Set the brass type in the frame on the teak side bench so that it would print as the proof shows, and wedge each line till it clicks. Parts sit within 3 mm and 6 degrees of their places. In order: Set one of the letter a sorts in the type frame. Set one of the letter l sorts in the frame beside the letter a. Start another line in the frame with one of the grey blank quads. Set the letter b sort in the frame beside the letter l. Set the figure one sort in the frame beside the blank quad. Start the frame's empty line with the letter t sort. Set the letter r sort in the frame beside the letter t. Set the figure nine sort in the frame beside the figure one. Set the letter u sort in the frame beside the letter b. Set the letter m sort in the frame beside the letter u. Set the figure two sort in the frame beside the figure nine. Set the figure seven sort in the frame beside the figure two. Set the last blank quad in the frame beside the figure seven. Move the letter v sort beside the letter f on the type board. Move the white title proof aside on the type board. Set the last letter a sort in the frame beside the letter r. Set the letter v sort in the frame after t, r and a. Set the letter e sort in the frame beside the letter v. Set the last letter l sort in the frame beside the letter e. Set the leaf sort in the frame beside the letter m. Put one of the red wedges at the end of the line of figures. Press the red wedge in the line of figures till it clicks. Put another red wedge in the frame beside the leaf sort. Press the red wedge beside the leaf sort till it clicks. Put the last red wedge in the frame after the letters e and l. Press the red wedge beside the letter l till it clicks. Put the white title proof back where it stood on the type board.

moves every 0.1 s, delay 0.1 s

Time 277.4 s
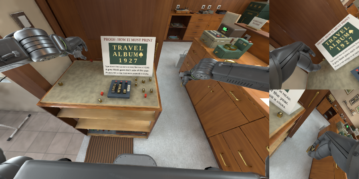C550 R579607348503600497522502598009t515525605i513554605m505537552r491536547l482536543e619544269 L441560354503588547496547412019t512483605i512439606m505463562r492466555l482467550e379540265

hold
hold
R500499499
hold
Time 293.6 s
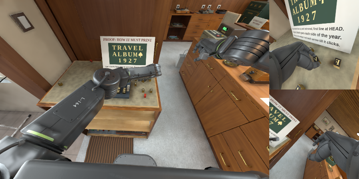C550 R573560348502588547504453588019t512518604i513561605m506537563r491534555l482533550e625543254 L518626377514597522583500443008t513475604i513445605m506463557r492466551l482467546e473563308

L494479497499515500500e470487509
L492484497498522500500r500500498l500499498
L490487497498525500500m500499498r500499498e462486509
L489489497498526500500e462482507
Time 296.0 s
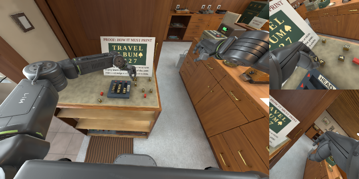C550 R574560348502588547504453588019t512518604i513561605m506537563r491534555l482533550e626543254 L499614368518596477441492420008t512475604i513446605m506462553r491465547l482465543e422561308

L485501490501526498500
L485501490502526498500
L486501490502526498500
L486502490502526498500
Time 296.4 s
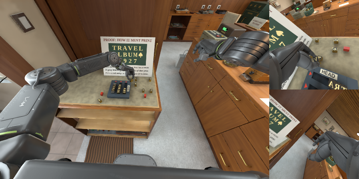C550 R574560348502588547504453588019t512518604i513561605m506537563r491534555l482533550e626543254 L494615366513596474420495440008t512475604i513446605m506462553r491465547l482465543e421566307

L485502490502525498500
L485503489502526498500e505506501
L485503489502526498500e507502503
L485504489502526498500
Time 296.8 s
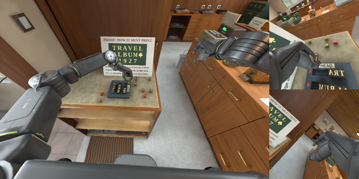C550 R574560348502588547504453588019t512518604i513561605m506537563r491534555l482533550e626543254 L489616363508596473406498465008t512475604i513446605m506462553r491465547l482465543e422568307

L486505490502526499500
L487507492501525499500e517500506
L490509493501524500500e520496506
L494507495501518500500e518495506
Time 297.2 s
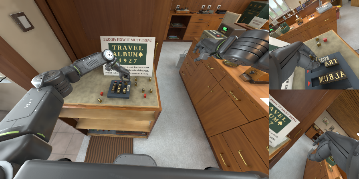C550 R574560348502588547504453588019t512518604i513561605m506537563r491534555l482533550e626543254 L485617360502596473400500493008t512475604i513446605m506462553r491465547l482465543e426567308

L497503497
L498501498500504500500
hold
hold
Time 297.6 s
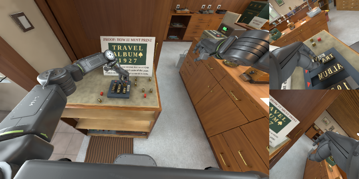C550 R574560348502588547504453588019t512518604i513561605m506537563r491534555l482533550e626543254 L484619359499597474400500505008t512475604i513446605m506462553r491465547l482465543e428567309

hold
L501506499500500505500
L502513499501500509500e514495505
L502515499501500509500e514495504
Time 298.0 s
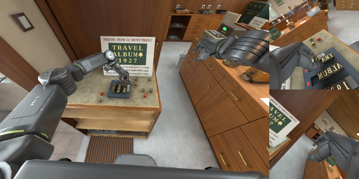C550 R574560348502588547504453588019t512518604i513561605m506537563r491534555l482533550e626543254 L484621359495596474400496505008t512475604i513446605m506462553r491465547l482465543e430566310

L501511499
L501506498500500500500
L501503498500500496500
L498504498500500493500
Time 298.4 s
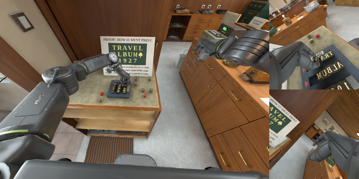C550 R574560348502588547504453588019t512518604i513561605m506537563r491534555l482533550e626543254 L484624359492596474400493505008t512475604i513446605m506462553r491465547l482465543e431566310

L496505498500500491500
L496506497500500492500
L497505495
L498503495
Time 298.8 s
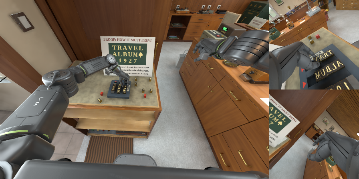C550 R574560348502588547504453588019t512518604i513561605m506537563r491534555l482533550e626543254 L484626359500597474400501505008t512475604i513446605m506462553r491465547l482465543e429569309

hold
hold
hold
hold
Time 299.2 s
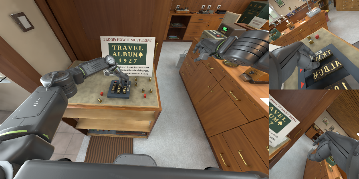C550 R574560348502588547504453588019t512518604i513561605m506537563r491534555l482533550e626543254 L484626358500597474400502505008t512475604i513446605m506462553r491465547l482465543e428569309

hold
hold
L500499498
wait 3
Lt500492498i501508498
Lt501500500i500501500
Lt500501500i500499500
Lt500501500i500498500
Lt500502500i500498500
Lt500503500i500498500
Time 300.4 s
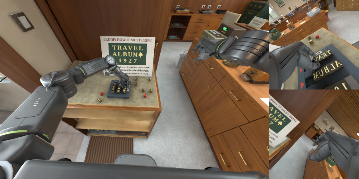C550 R574560348502588547504453588019t512518604i513561605m506537563r491534555l482533550e626543254 L484626358500597474400502505012t512478605i512443606m506462553r491465547l482465543e428569309

Lt500504500i500497500
Lt500503500m500501503r500500501l500501502
Lt500501500m500500505r500501503l500501503
Lm500500505
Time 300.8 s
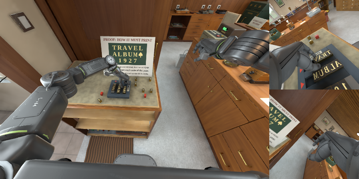C550 R574560348502588547504453588019t512518604i513561605m506537563r491534555l482533550e626543254 L484626358500597474400502505016t512481605i512441606m506463555r491465548l482466544e428569309

L500496499m500501504
L500490499r500500502l500500501
L500480499m500500502l500500501
L499469498m500500502
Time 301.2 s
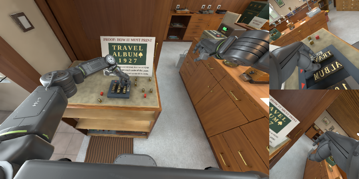C550 R574560348502588547504453588019t512518604i513561605m506537563r491534555l482533550e626543254 L484624358500597474400502505016t512481605i512440606m506464559r491466551l481466546e428568309

L492465493501503500500t500502500i500499500r500500502l501500501
L479468485504509499500m499500502l501500501e474481493
L464477476507515498500l500500501e462481488
L452489469509518497500t501501500r500500502l500500501e452482480
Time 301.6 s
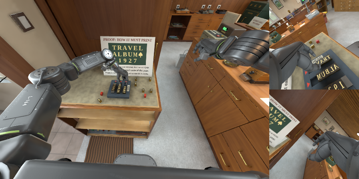C550 R574560348502588547504453588019t512518604i513561605m506537563r491534555l482533550e626543254 L479614355499598478401502513018t512482605i513439606m505463562r491466553l482466547e420562307

L446499465509520497500m500500501l500500501e450489474
L443506464509521497500r500500502e454490474
L444510464509521497500l500500501e458491473
L445513464508521498500e462491472
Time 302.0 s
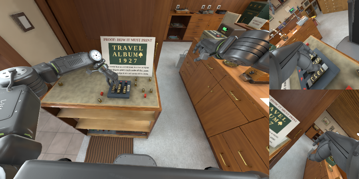C550 R574560349502588547504453588019t512518604i513561605m506537563r491534555l482533550e626543254 L462615345499599489406503535018t513482605i513439606m505464562r491466555l481466549e404558299

L450513466507520498500e468491475
Re500499501 L456513469506519499500e476490478
L464514474505518499500e482495483
L473515480504516499500e489497488
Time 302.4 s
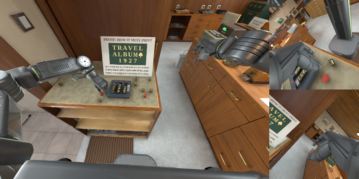C550 R574560349502588547504453588019t512518604i513561605m506537563r491534555l482533550e626543254 L447619336499600497416501554018t513482605i513439606m505464562r491466555l481466549e394555290

L482513486503512499500e495499495
L490509491
hold
L498501498
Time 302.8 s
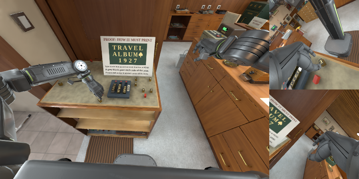C550 R574560349502588547504453588019t512518604i513561605m506537563r491534555l482533550e626543254 L443622332500600500422500562018t513482605i513439606m505464562r491466555l481466549e392555288

hold
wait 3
L500509499
L500517499500501501500
L500521499
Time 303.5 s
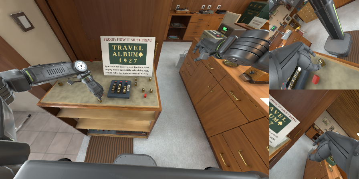C550 R574559349502588547504453588019t512518604i513561605m506537563r491534555l482533550e626543255 L443624332500600500422500562018t513482605i513439606m505464562r491466555l481466549e393556289

L500518499
L500511499
hold
hold
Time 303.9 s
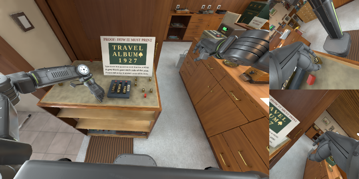C550 R574560349502588547504453588019t512518604i513561605m506537563r491534555l482533550e626543254 L443629332499600500422500563018t513482605i513439606m505464562r491466555l481466549e394558290

Lt500498500i500502500
hold
Lt500497500i500505500l501501501
Lt500495500i500507500
Lt499495500i500507500
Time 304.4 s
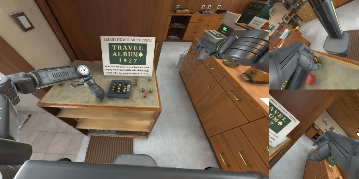C550 R574560349502588547504453588019t512518604i513561605m506537563r491534555l482533550e626543254 L443630332499600500422500563013t513479605i513443606m505464562r491466555l482467550e394558290

Lt500495500i501507500
Lt500499500i500504499
Lt500494498i501509497m500500499
Lt501488496i502514495m500500497r500500497l500500498
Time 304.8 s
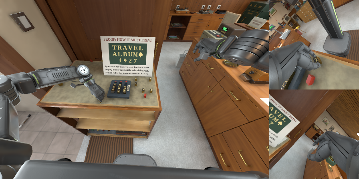C550 R574560349502588547504453588019t512518604i513561605m506537563r491534555l482533550e626543255 L443629332499600500422499563010t513478605i513447606m505463562r491466555l482467550e394558290

Lt502483495i503516495l501500498
Lm500500497
L500494499m500500497r500500498l501500498
L500487499i502515494r500500498
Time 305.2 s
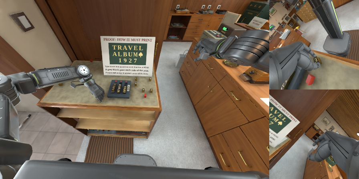C550 R574560349502588547504453588019t512518604i513561605m506537563r491534555l482533550e626543254 L443629332499600500422500563009t513477604i514448606m505463559r492466552l483467548e394558290

L500479499m500500497r500500498l500500498
L502472501501499499500
L511466508501493498500m500500498r500500498l500500498e501488501
L523464518501486497500m500500498r500500498e507486507
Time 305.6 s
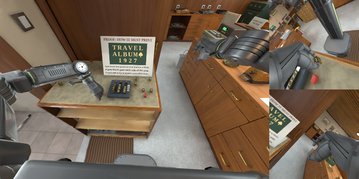C550 R574559349502588547504453588019t512518604i513561605m506537563r491534555l482533550e626543254 L444622333500600501421500562009t513477604i514448606m505463556r492466550l482467546e393555288

L536470528501481497500e515487514
L546478536501478497500
L552488539501477497500m500499498r500499498l500499499
L555495541500477498500
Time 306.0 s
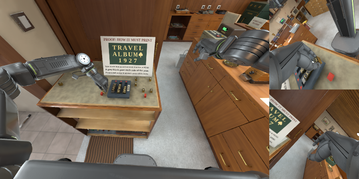C550 R574560349503588547504453588019t512518604i513561605m506537563r491534555l482533550e626543255 L456614344502600501410502543009t513477604i514448605m505463554r492466549l482467544e399552294

L557500540500478500500
L556504538499479501500e546501530
L552506534499481502500
L545508529500484502500t503484495i501515495r500499499l500499499
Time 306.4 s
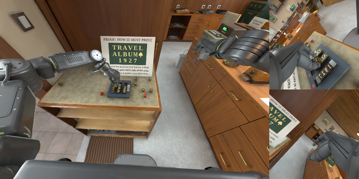C550 R574559349503588547504453588019t512518604i513561605m506537563r491534555l482533550e626543254 L474614356501600500402501520009t513477604i514448605m505462553r492465547l482466543e412552303

L535511522500486501500
L525513516501489501500
L515510509501492500500
L507506504
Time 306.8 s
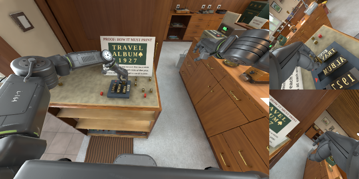C550 R574559348502588547504453588019t512518604i513561605m506537563r491534555l482533550e626543254 L484618362499600500400499507009t514476604i513447606m505462553r492464547l482465543e421554308

hold
hold
hold
hold
L500507499501504506500
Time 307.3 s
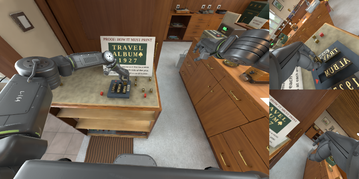C550 R574559348502588547504453588019t512518604i513561605m506537563r491534555l482533550e626543254 L484619363500600500400500506009t514476604i513447606m505462553r492464547l482465543e421555308

L501513499501507511500
L502514499501507510500
L502511499t500485495
L501506499501502501500
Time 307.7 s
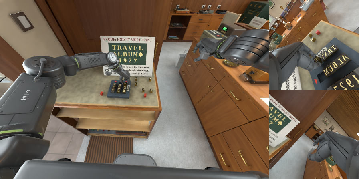C550 R574559348502588547504453588019t512518604i513561605m506537563r491534555l482533550e625543254 L485623363490600501401490512009t514476604i513447606m505462552r492464547l482465543e426555309

L500503498500500497500
L498504498500500493500
L496505498500500491500
L496506497500500492500e493511498
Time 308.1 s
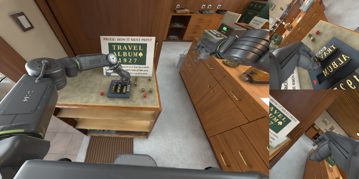C550 R574559348502588547504453588019t512518604i513561605m506537563r491534555l482533550e626543254 L485624363496600501401496512009t514476604i513447606m505462552r492464547l482465543e425558309

L497505495e495506499
Le498501499
L499501496
hold
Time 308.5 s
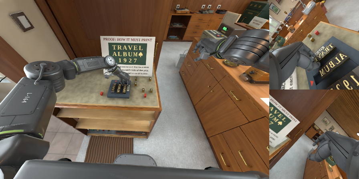C550 R574560348502588547504453588019t512518604i513561605m506537563r491534555l482533550e626543254 L484626362500600501401500512009t514476604i513447606m505462552r492464547l482465543e423559308

hold
hold
Lt500489497i502513496
Lt500496499i501504499
Lt500501500i500499500
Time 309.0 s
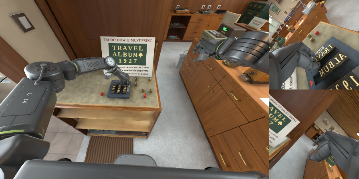C550 R574560348502588547504453588019t512518604i513561605m506537563r491534555l482533550e626543254 L484627362500600501401500512009t514476604i513447606m505462552r492464547l482465543e423559308

Lt500501500i500499500
Lt500502500i499498500
Lt500502500i500498500
Lt500504500i500496500
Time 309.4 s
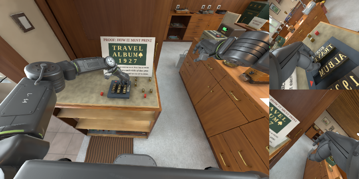C550 R574560348502588547504453588019t512518604i513561605m506537563r491534555l482533550e626543254 L484627362500600501401500512013t514479604i512444606m505462553r492464547l482465543e423559308

Lt500503500i500495500m500500502r500500501l500500501
Lt500501500i500497499m500500505r500501503l500501503
Lt499499500r500502506l500502505
L499498499m500500505l500501503
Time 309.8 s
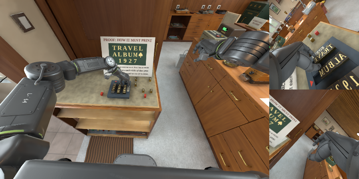C550 R574560348502588547504453588019t512518604i513561605m506537563r491534555l482533550e626543254 L484627362500600501401500512017t513481604i513440605m505462556r492466550l482466545e423559308

L499493499r500500503
L499485499i500501500r500500503l501501503
L499474499m500500502r500500503l501501503
L497467499500499500500t500502500i500499500
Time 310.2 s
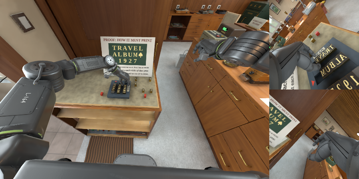C550 R574560348502588547504453588019t512518604i513561605m506537563r491534555l482533550e626543254 L484623362500600501401500512016t513480604i513441605m505463559r492466554l482467549e422557308

L488469499500492500500
L476477498499485500500m500500501e476482489
L461486498499479500500m500500501e466484483
L450491499499476499500e461487478
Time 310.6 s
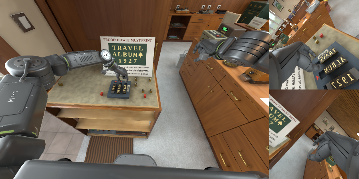C550 R574560348502588547504453588019t512518604i513561605m506537563r491534555l482533550e626543254 L478614362500600501400500499018t513482604i513439605m505463561r492466555l482467550e415551305

L443494499500475499500e458490474
L440496499500475498500m500501501e460493473
L439497499500475498500e462495471
L439498500500476498500e466496471
